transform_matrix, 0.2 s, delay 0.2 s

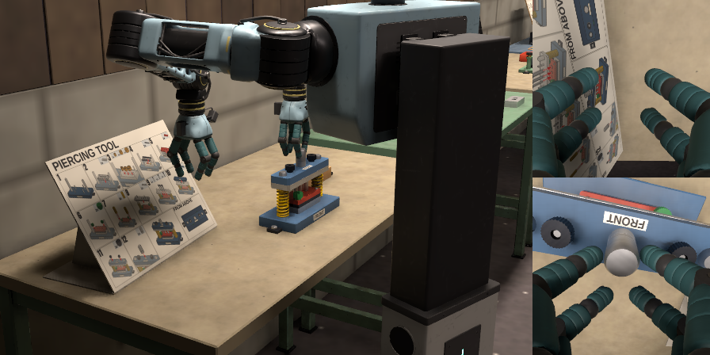R 504 -164 178, -1 0 -100, -52 85 0, 27, tips 18 -21 131, 19 22 131, -19 14 129, -19 -15 129. L 486 153 189, 0 0 -100, -94 -34 0, 34, tips 18 25 131, 19 -25 131, -19 -25 131, -19 25 131. Base. Camera -849 992 665, 75 -59 -30, -62 -78 -1
right matrix: -0.852 -0.523 -0.007 0.504 -0.523 0.852 0.000 -0.164 0.006 0.003 -1.000 0.178; gripper: 0.027; thumb: 0.018 -0.021 0.131; index: 0.019 0.022 0.131; middle: -0.019 0.014 0.129; ring: -0.019 -0.015 0.129
left matrix: 0.337 -0.941 -0.004 0.486 -0.941 -0.337 0.003 0.153 -0.004 0.003 -1.000 0.189; gripper: 0.034; thumb: 0.018 0.025 0.131; index: 0.019 -0.025 0.131; middle: -0.019 -0.025 0.131; ring: -0.019 0.025 0.131
base: 0.000 0.000 0.000

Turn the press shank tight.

right matrix: 0.020 -1.000 -0.001 0.489 -1.000 -0.020 -0.006 -0.156 0.006 0.001 -1.000 0.178; gripper: 0.029; thumb: 0.018 -0.022 0.131; index: 0.019 0.023 0.131; middle: -0.019 0.021 0.131; ring: -0.019 -0.021 0.131
left matrix: 0.337 -0.941 -0.003 0.487 -0.941 -0.337 0.002 0.154 -0.003 0.002 -1.000 0.189; middle: -0.019 -0.024 0.131; ring: -0.019 0.024 0.131
